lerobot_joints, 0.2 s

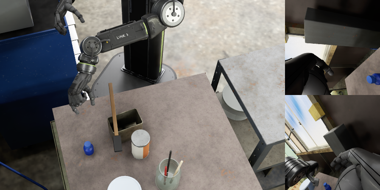R joints -16 20 -28 126 -6 -24 96, 413 -24 400, 39 88 -27, 92 -40 1, 62, tips 13 2 104, 18 76 105, 3 77 105, -10 77 102, -24 78 90. L joints 34 16 -48 75 -17 -58 19, 639 151 299, 34 54 -77, -91 39 -12, 33, tips 12 -8 105, 12 -70 106, 5 -37 62, -8 -34 55, -18 -33 50. Torso joints 931. Camera 1146 614 1349, -50 -25 -83, -45 89 1
{"right_j1.pos": -16.4, "right_j2.pos": 20.3, "right_j3.pos": -28.1, "right_j4.pos": 125.7, "right_j5.pos": -6.3, "right_j6.pos": -24.5, "right_j7.pos": 95.6, "right_grip.pos": 77, "right_thumb_x.pos": 12.6, "right_thumb_y.pos": 2.2, "right_thumb_z.pos": 104.2, "right_index_x.pos": 17.7, "right_index_y.pos": 76.4, "right_index_z.pos": 105.2, "right_middle_x.pos": 3.4, "right_middle_y.pos": 76.6, "right_middle_z.pos": 105.3, "right_ring_x.pos": -10.4, "right_ring_y.pos": 77.3, "right_ring_z.pos": 102.2, "right_little_x.pos": -23.6, "right_little_y.pos": 78.4, "right_little_z.pos": 90.2, "left_j1.pos": 33.8, "left_j2.pos": 15.7, "left_j3.pos": -47.8, "left_j4.pos": 75.3, "left_j5.pos": -16.6, "left_j6.pos": -58.4, "left_j7.pos": 19.1, "left_grip.pos": 41, "left_thumb_x.pos": 12.4, "left_thumb_y.pos": -8.0, "left_thumb_z.pos": 104.5, "left_index_x.pos": 12.4, "left_index_y.pos": -70.2, "left_index_z.pos": 105.6, "left_middle_x.pos": 5.3, "left_middle_y.pos": -36.5, "left_middle_z.pos": 62.2, "left_ring_x.pos": -8.5, "left_ring_y.pos": -33.9, "left_ring_z.pos": 55.5, "left_little_x.pos": -18.1, "left_little_y.pos": -33.1, "left_little_z.pos": 49.8, "t1.pos": 930.8}

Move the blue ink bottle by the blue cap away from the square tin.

{"right_j1.pos": -15.9, "right_j2.pos": 20.0, "right_j3.pos": -29.0, "right_j4.pos": 125.9, "right_j5.pos": -5.6, "right_j6.pos": -24.0, "right_j7.pos": 95.7, "right_grip.pos": 76, "right_thumb_x.pos": 12.6, "right_thumb_y.pos": 2.4, "right_thumb_z.pos": 105.0, "right_index_x.pos": 17.7, "right_index_y.pos": 77.1, "right_index_z.pos": 105.9, "right_middle_x.pos": 3.4, "right_middle_y.pos": 76.6, "right_middle_z.pos": 105.4, "right_ring_x.pos": -10.5, "right_ring_y.pos": 77.5, "right_ring_z.pos": 102.2, "right_little_x.pos": -23.6, "right_little_y.pos": 78.8, "right_little_z.pos": 89.8, "left_j1.pos": 39.8, "left_j2.pos": 8.4, "left_j3.pos": -51.5, "left_j4.pos": 59.1, "left_j5.pos": -19.7, "left_j6.pos": -55.0, "left_j7.pos": 16.5, "left_grip.pos": 41, "left_thumb_x.pos": 12.2, "left_thumb_y.pos": -8.1, "left_thumb_z.pos": 104.5, "left_index_x.pos": 12.4, "left_index_y.pos": -70.4, "left_index_z.pos": 105.6, "left_middle_x.pos": 5.3, "left_middle_y.pos": -36.5, "left_middle_z.pos": 61.6, "left_ring_x.pos": -8.5, "left_ring_y.pos": -33.9, "left_ring_z.pos": 55.6, "left_little_x.pos": -17.8, "left_little_y.pos": -33.2, "left_little_z.pos": 49.9, "t1.pos": 930.8}
